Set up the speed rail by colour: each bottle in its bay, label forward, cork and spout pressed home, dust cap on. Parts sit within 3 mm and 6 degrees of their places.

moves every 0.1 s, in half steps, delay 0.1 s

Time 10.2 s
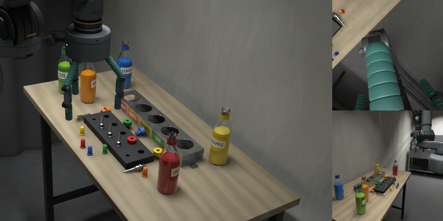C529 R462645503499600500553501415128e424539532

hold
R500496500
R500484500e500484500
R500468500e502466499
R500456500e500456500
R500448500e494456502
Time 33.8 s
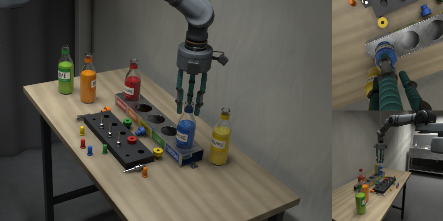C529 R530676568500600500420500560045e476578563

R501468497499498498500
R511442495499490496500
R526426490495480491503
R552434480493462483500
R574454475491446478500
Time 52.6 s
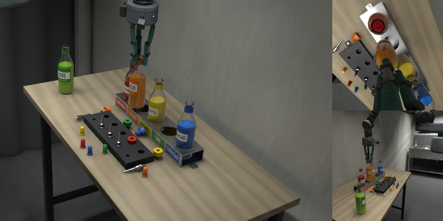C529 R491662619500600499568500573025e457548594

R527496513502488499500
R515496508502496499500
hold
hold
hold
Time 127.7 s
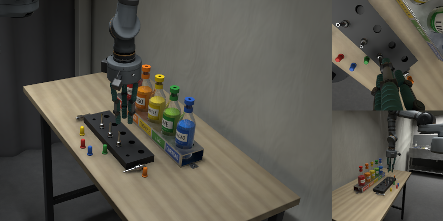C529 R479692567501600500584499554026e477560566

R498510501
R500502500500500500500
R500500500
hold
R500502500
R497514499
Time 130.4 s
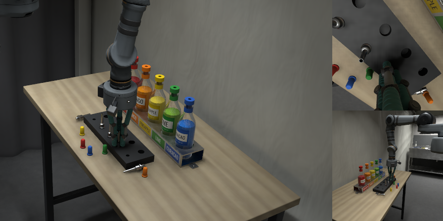C529 R478710567500600500584500554013e481578567

hold
R502482499
R505462503
R515440508
R527422513
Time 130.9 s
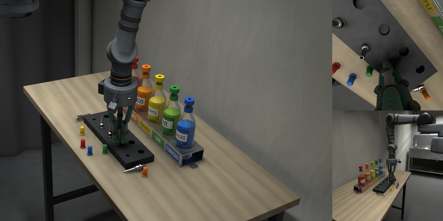C529 R478705567500600500584499554013e479570567

R537414518
R544412520
R551414522
R555414523
R558416526
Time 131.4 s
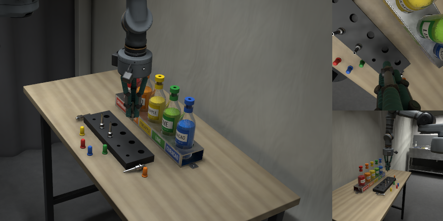C529 R490681573500600500584500554013e472549565

R561422529
R568426531
R571434532
R575444533500500500500
R573458532
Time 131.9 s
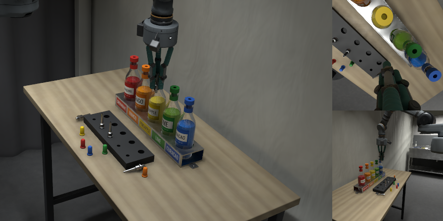C529 R508660581500600500584500554013e470545565

R556484526
R536506516
R517510507
R505502503
hold
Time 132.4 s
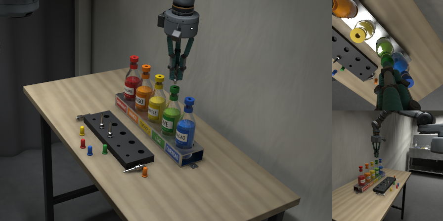C529 R518658585500600500584500554013e473551567

hold
R500506500
R500510500
R500512500
R500512500
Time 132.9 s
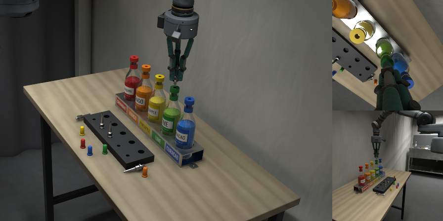C529 R518659585500600500584500554013e473552567

R502512499
R502512499
R500512500
R500510500
R500508500
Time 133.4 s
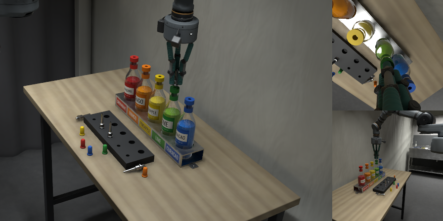C529 R518662585500600500584500554013e474554567

R500508500
hold
hold
hold
R500506500
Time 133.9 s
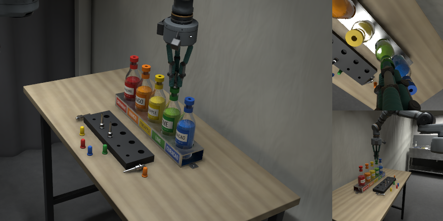C529 R518664585500600500584500554013e474555567

R500512500
R500518500
R500524500
hold
R500524500
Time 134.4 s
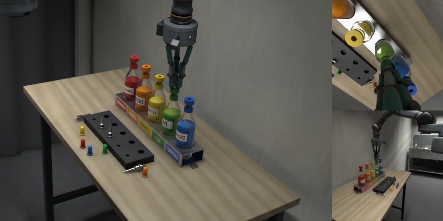C529 R518664585501600500584499554013e475556568

hold
hold
R500512500
R500502500498500501514
hold
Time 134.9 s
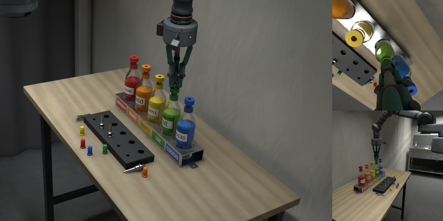C529 R518664585501600500584500554014e474555568

R500500500
hold
R499496498
R500482500
R500462500
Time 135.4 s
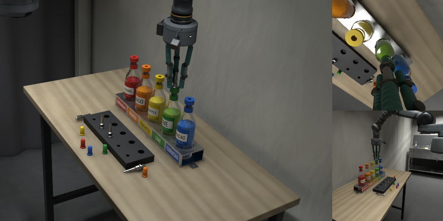C529 R519663585501600500584500554027e474554568

R494436500
R485416498
R467412496501504502500
R446424494501508502500
R422460493501510502500
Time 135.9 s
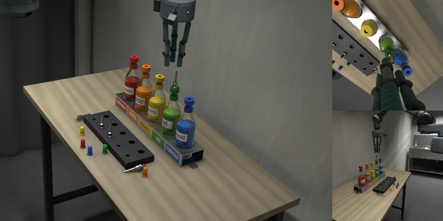C529 R512642584501600500586499551027e464538565

R405496490499512503500
R409534491499514503500
R420562491499514503500
R432580492499512503500
R441586493501512502500
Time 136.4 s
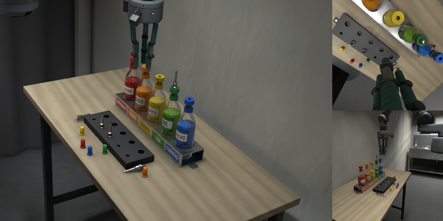C529 R489653582500600500591500540027e457531566

R446590494500514500500
R450592493500514500500
R452594494500514500500
R458592494500512500500
R461592495500512500500
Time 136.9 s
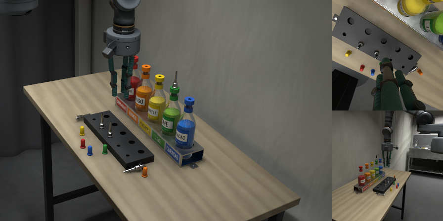C529 R475678580500600500596500528027e467546575

R465586496500512500500
R476566497500508500500
R487544500502504499500
R496520499
hold
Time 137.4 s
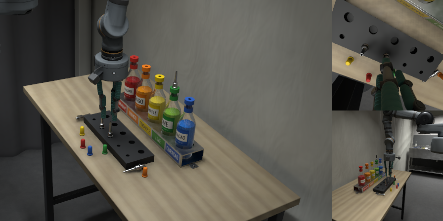C529 R469694579500600500598500522027e472562580

hold
R500512500
R502528499
R502538499
R502540499
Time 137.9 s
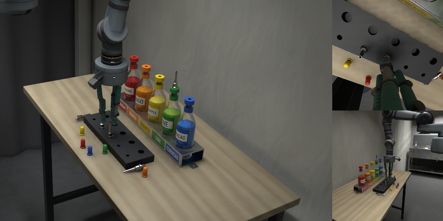C529 R469699579500600500598500522027e473567580

R500538500
R500534500
R500528500
R500522500
R500516500
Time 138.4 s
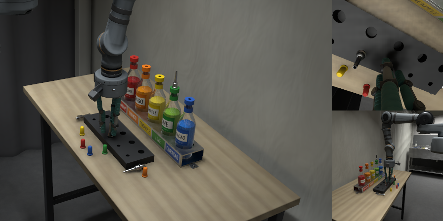C529 R469708579500600500598500522027e475576581

R500512500
R500506500
R500502500
hold
R500500500500500500479
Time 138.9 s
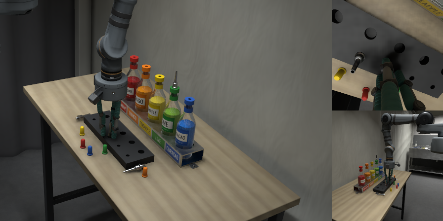C529 R469710579500600500598500522027e475578581

hold
hold
hold
hold
hold
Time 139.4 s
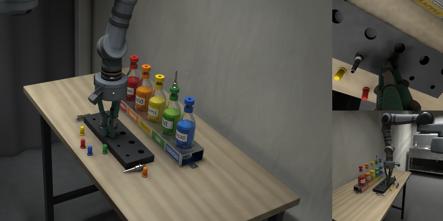C529 R469710579500600500598500522014e475578581

hold
hold
hold
hold
R500482500
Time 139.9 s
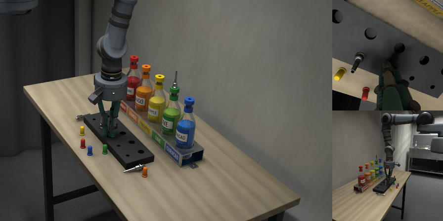C529 R469710579500600500598500522013e475578581

R503462501
R508438506
R518418511
R529408518
R537408524
